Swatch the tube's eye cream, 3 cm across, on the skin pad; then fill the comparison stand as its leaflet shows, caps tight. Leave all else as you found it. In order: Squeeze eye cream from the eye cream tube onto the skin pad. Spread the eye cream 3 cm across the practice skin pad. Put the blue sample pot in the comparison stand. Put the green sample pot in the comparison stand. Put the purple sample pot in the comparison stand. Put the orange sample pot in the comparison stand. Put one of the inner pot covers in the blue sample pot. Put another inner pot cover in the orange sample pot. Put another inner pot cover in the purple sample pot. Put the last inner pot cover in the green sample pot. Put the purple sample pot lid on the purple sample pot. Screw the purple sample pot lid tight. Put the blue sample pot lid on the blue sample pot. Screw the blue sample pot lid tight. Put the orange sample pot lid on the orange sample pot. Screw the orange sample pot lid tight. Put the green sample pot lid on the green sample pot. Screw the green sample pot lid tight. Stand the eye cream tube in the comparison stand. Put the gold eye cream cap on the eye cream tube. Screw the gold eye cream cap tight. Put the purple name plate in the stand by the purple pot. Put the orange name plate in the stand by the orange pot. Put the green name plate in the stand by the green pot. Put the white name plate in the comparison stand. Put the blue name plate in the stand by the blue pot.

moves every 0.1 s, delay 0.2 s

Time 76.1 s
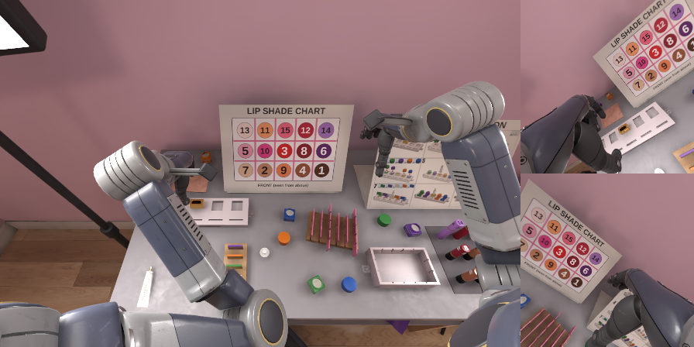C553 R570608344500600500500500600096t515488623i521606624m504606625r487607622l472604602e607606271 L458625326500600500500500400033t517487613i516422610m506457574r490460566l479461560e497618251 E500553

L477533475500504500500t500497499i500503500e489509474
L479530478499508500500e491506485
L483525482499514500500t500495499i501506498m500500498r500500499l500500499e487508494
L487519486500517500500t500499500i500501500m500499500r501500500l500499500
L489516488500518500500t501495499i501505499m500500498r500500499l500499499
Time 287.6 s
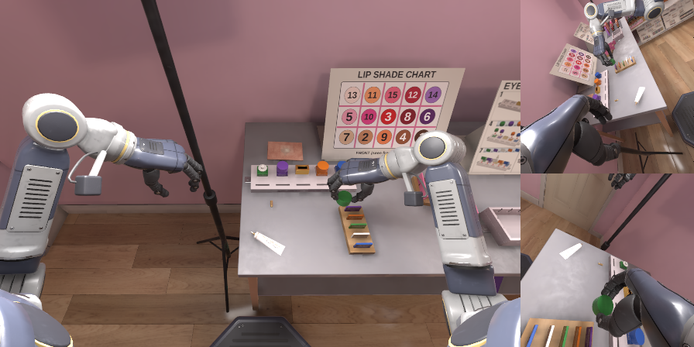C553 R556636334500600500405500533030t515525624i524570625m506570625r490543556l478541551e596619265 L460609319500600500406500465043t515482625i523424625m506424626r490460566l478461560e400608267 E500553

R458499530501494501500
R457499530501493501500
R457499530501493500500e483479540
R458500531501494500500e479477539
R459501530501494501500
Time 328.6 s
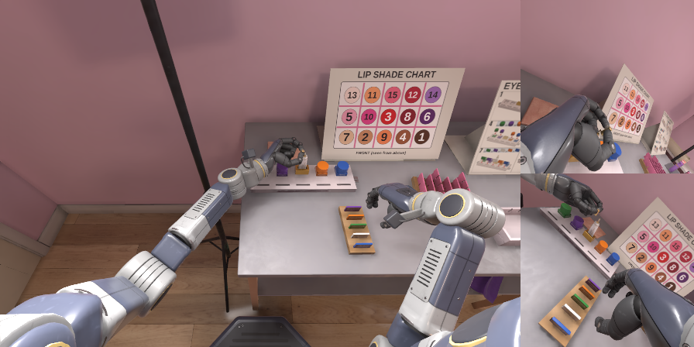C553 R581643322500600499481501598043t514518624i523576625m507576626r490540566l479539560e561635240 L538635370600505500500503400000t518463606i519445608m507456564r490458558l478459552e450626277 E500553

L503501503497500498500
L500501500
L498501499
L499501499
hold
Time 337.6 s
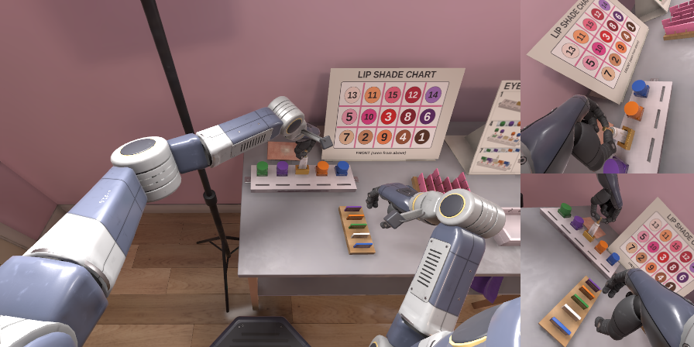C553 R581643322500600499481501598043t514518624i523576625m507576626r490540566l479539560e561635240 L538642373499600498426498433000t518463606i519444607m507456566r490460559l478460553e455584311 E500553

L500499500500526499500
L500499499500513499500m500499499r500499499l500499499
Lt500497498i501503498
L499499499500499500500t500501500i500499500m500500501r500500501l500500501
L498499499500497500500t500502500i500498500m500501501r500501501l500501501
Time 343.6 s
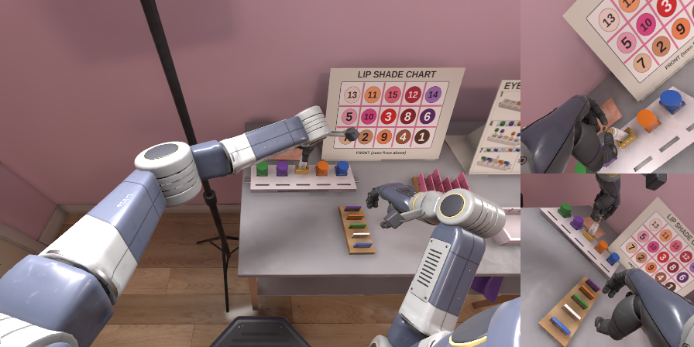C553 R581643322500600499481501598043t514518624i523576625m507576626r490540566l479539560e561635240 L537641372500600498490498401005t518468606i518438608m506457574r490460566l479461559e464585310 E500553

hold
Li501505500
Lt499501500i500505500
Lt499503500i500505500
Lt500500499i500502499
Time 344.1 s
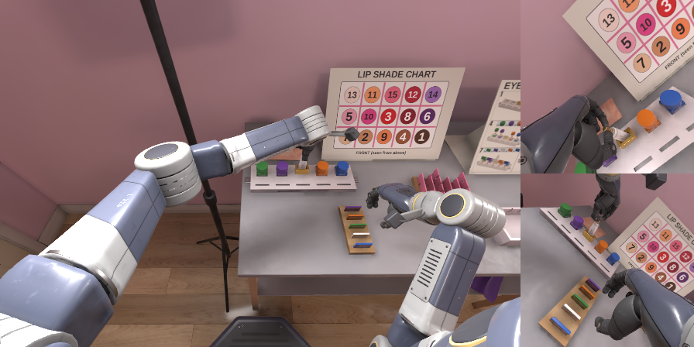C553 R581643322500600499481501598043t514518624i523576625m507576626r490540566l479539560e561635240 L537641372500600498490498401000t518464606i519443608m506457574r491460566l479461559e464585310 E500553

Lt501496497i501502497m500500498r500500498l500500498
Lt501496498i500500498m500500497r500500497
L499500499500511500500t500495499i500502499m500500497l500500497
L499500499500527499500i500503499m500500497r500500497
L499500500500536499500t500496499i501504499m500500497r500500497l500500498
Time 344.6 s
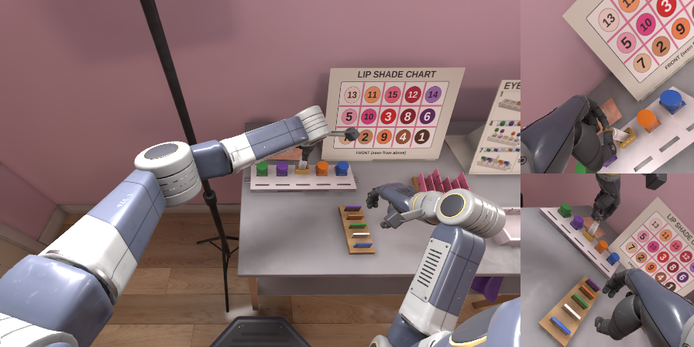C553 R581643322500600499481501598043t514518624i523576625m507576626r490540566l479539560e561635240 L537641372500600498488498401000t518465605i519445607m506457572r491460564l479461557e463585310 E500553

L499500500500539499500i501505498m500500497l501499498e483502501
L500500500500538499500t500495498m500500497r499500497l501499498
L500500500500536498500t501494497i501506497m500500497l500499498
L500500500500535498500i501507496m500500497r500499497l500500498
L500500500500536499500t500493496m500500497l500500498
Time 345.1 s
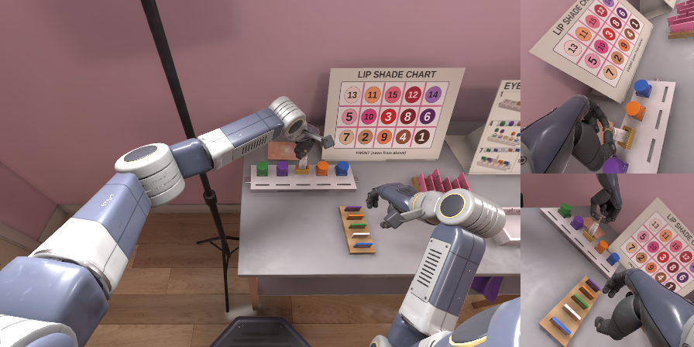C553 R581643322500600499481501598043t514518624i523576625m507576626r490540566l479539560e562635240 L538642373499600498428498430000t518464606i519445608m507457567r490460560l479460554e456587310 E500553

L500500499500530499500m500499498r500499498l500499498
L500499499500516499500r499499499
Lt500496498i501504498
Lt500499500i500501500m500501501r500500501l500501501
L499499499499498500500t500501500i500499500l500501501
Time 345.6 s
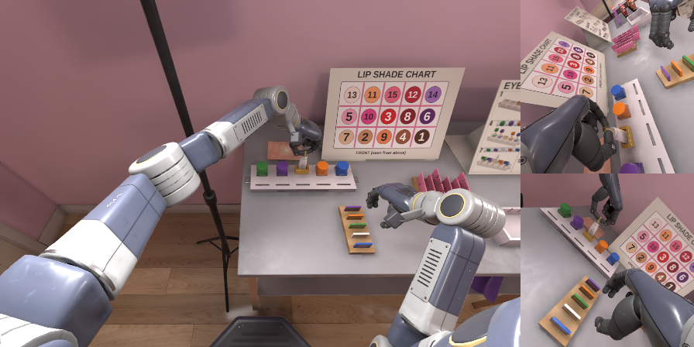C553 R581643322500600499481501598043t514518624i523576625m507576626r490540566l479539560e561635240 L538642373500600498404500472000t519464606i519445608m507456564r490459557l478458551e463586310 E500553

L499499499499496500500t500503501i499497500
L499499499500490501500t500501500i500499500
L498500499500477501500t500501500i500498500
L498500497500468500500t500502500i500495500m500500502r500500502l501500502
L498499497500464500500t499501500i499495500m500500504r500501503l501501502e489507498
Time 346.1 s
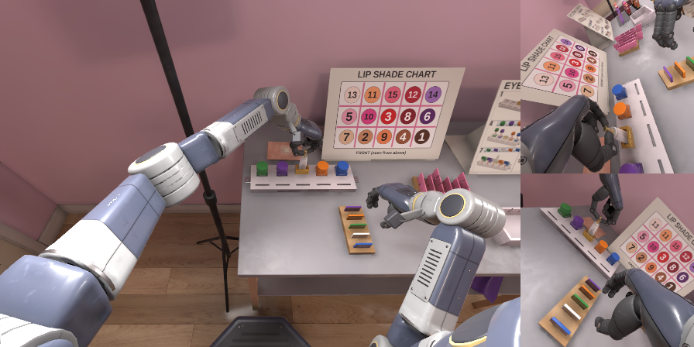C553 R581643322500600499481501598043t514518624i523576625m507576626r490540566l479539560e561635240 L538642373499600498409498460001t519467607i518443608m507457565r490459558l478459552e459587310 E500553

L499498498500463501500t499501500m500500506r500502503l501502503
L499499498500462501500m500500506r500502503l501502503
L499500498500462501500m500499505r500500502
L499499498500462501500m500500502r500500502l500500502
L499499499500468501500m500500502r500500502l500500502e524493499
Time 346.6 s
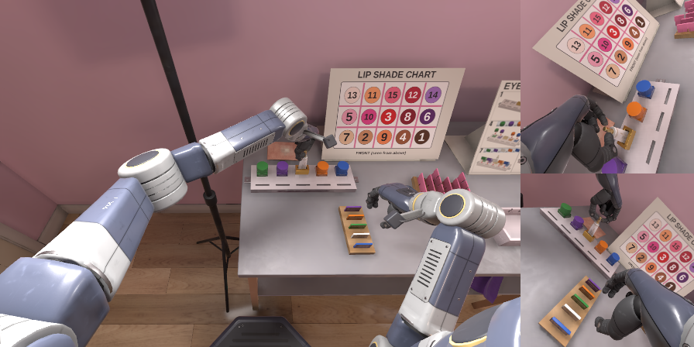C553 R581643322500600499481501598043t514518624i523576625m507576626r490540566l479539560e561635240 L537642373500600498455498411005t518468606i518438608m507457571r490461562l479462556e458589309 E500553

L499499499500483500500r500500502
hold
L498499498500499501500r500499501l500499501
Lr500499501
Lr500499501
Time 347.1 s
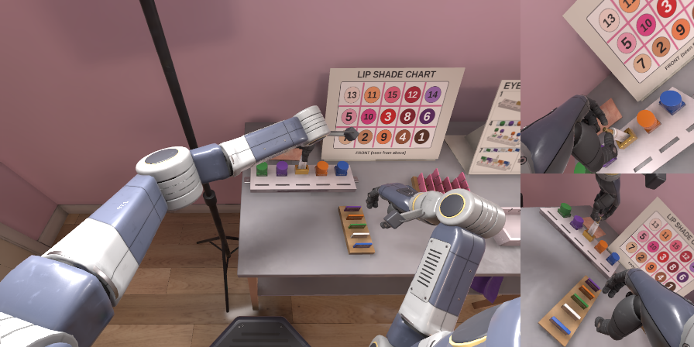C553 R581643322500600499481501598043t514518624i523576625m507576626r490540566l479539560e561635240 L537642372500600498490498400005t518468606i518438608m507457574r490461564l479462558e464587309 E500553

Lt500499500i500501500l500500501
hold
Lt500495500i501505500
Li501505500
Li501505500
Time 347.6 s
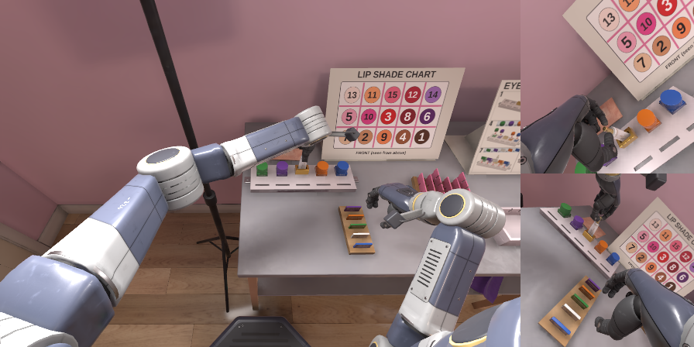C553 R581643322500600499481501598043t514518624i523576625m507576626r490540566l479539560e561635240 L537642372499600498491498400004t518467606i518439608m507457574r490460566l479461560e464587309 E500553

Lt500503500i501505500
Lt500503499i500501499
Lt500499498i500503498m500499499r500500499l500500499
Lt500493497i500504497m500500497r500500497l501500497
Lt500492497i501507496
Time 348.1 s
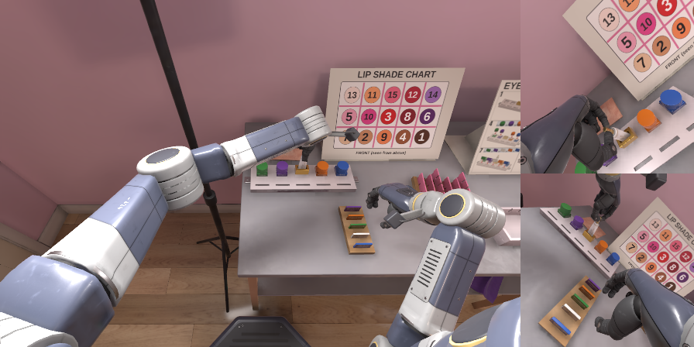C553 R581643322500600499481501598043t514518624i523576625m507576626r490540566l479539560e561635240 L537642372499600498491498400001t518467606i519445608m507457574r490460566l479461560e465587309 E500553

L500500499501506499500m500500497r500500497
L500500499500521499500t501493497i502508496m500500497r500500497l501500497
L499500499500534499500m500500497
L499500500500538499500m500500497r500500497e480503501
L499500500500538499500m500500497r499500497l500500498
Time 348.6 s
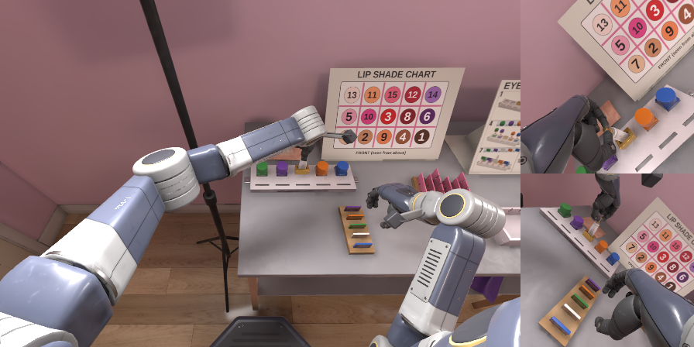C553 R581643322500600499481501598043t514518624i523576625m507576626r490540566l479539560e561635240 L537642372499600498469498405000t518464606i520445607m507457569r491460561l479461556e458589309 E500553

L500500500500537499500
L501500499500537499500i500507496m500500497r500499498l500499498
L500500499500537499500
L500500499500533499500
L500500499500521499500m500499498r499499499l500499499
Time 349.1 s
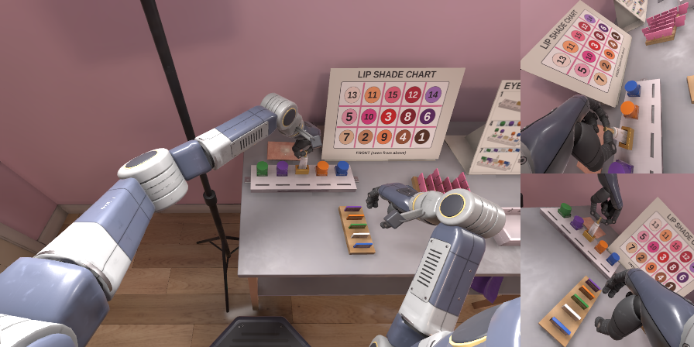C553 R581643322500600499481501598043t514518624i523576625m507576626r490540566l479539560e561635240 L538642373500600498415499448000t518464606i520445608m507457565r490459558l479460553e459588309 E500553

Lt500495498i500505497m500499499
Lt500499499i500502499m500500501r500500499
L498499498501499500500t500501500i500499500m500501501r501501501l500501501
L498499499501497500500t500503500i500498500
L499499499500493501500t500501500i500499500
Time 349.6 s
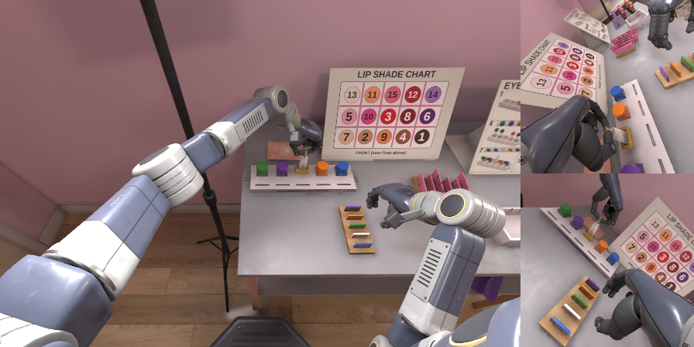C553 R581643322500600499481501598043t514518624i523576625m507576626r490540566l479539560e561635240 L538642373500600498404500471000t518465606i519445608m507456564r490459557l479459552e463587309 E500553

L498499499500481501500t500501500i500499500
L498499499500470501500t500503500i500497500e481503501
L498499498500466500500
L498499498500464500500t500501500i500495500m500500503r500500502l501500502
L499499498500463500500m500500506r499500504l501501504
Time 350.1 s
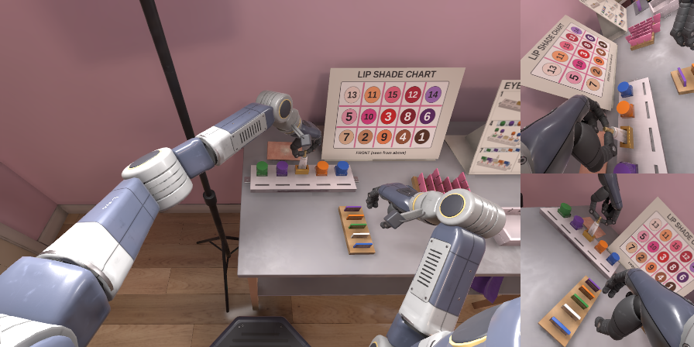C553 R581643322500600499481501598043t514518624i523576625m507576626r490540566l479539560e561635240 L537642373499600498419498441004t518468606i519442608m507457564r491460558l478460553e456588310 E500553

L499499498500463501500i499498500m500500506r499501504
L499499498500463501500i499499500m499500506l500501503
L500499498500464501500m499500505r500500502e525492499
L499499499500476500500r500500502l500500502
L499498499501491500500r500500502
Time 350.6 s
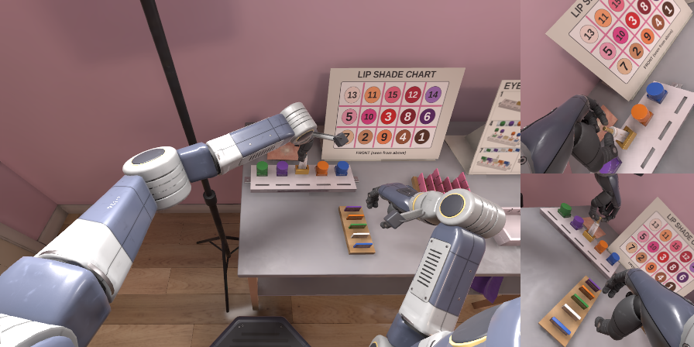C553 R581643322500600499481501598043t514518624i523576625m507576626r490540566l479539560e561635240 L537642372500600498476498403006t518468606i518438608m506457571r490460562l479461557e462586310 E500553

Lr500500502
Lr500500502l500500501
hold
hold
Lt500499500i500501499r500499500
